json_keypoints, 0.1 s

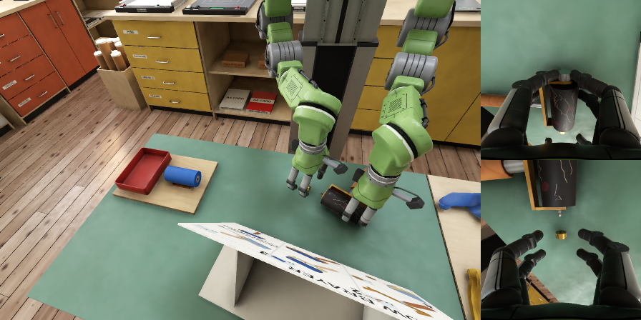R 444 -68 50, -9 5 -99, 85 -51 -10, 54, tips 18 -35 147, 18 35 147, -18 35 147, -18 -35 146. L 514 69 32, 0 0 -100, 85 -53 0, 15, tips 19 21 145, 18 -9 146, -18 -39 146, -18 35 146. Base. Camera 884 -123 603, -65 -20 -73, -21 97 -8
{"right": {"points": [454.1, -73.8, 169.3, 412.3, -48.9, 53.6, 475.0, -86.6, 46.3], "thumb": [18.1, -34.7, 146.8], "index": [18.4, 34.9, 146.8], "middle": [-18.4, 34.8, 146.5], "ring": [-18.4, -34.8, 146.5]}, "left": {"points": [513.7, 68.6, 152.3, 528.9, 59.4, 32.4, 499.5, 77.7, 32.2], "thumb": [19.0, 21.2, 145.5], "index": [18.4, -9.5, 146.3], "middle": [-18.4, -39.4, 146.2], "ring": [-18.4, 35.0, 145.7]}, "base": [0.0, 0.0, 0.000]}

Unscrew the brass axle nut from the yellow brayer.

{"right": {"points": [484.0, -66.4, 171.0, 428.9, -33.5, 63.1, 490.3, -70.4, 45.7], "thumb": [18.1, -35.2, 146.7], "index": [18.4, 35.4, 146.8], "middle": [-18.4, 34.1, 146.6], "ring": [-18.4, -34.1, 146.6]}, "left": {"points": [514.4, 68.5, 151.6, 522.8, 63.2, 31.6, 505.7, 73.8, 31.6], "thumb": [19.1, -1.8, 135.5], "index": [17.4, 23.5, 125.3], "middle": [-19.4, 0.5, 133.2], "ring": [-19.4, -2.2, 132.7]}}
